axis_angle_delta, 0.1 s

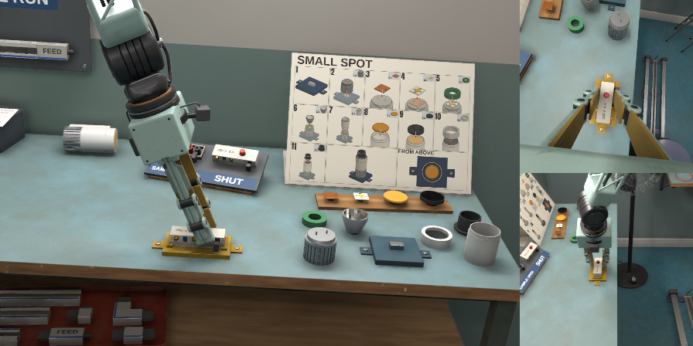R 518 648 51, 37 1 -93, 1 -100 0, 39. Camera 612 -471 688, 0 91 -42, 100 2 6

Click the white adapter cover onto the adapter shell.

position: -0.1 -0.1 0.8; gripper: 3.9
